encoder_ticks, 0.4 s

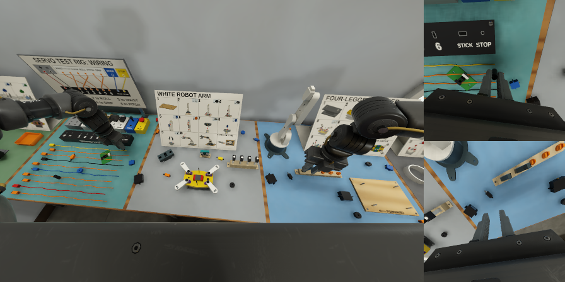R joints 104 64 -122 133 -71 -8 -6, 357 -392 944, 0 0 -100, -32 -95 0, 23. L joints 89 52 -118 82 -61 3 101, 518 473 859, 0 0 -100, -34 -94 0, 13. Torso joints 792. Base. Head 0 55. Camera 123 1 1477, 57 0 -82, 0 -100 0
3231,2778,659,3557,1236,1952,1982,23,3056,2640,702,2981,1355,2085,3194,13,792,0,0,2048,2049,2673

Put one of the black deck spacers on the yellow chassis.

3232,2778,659,3556,1235,1954,1981,23,3170,2641,715,3183,1259,2073,3214,0,792,0,0,2048,2049,2673
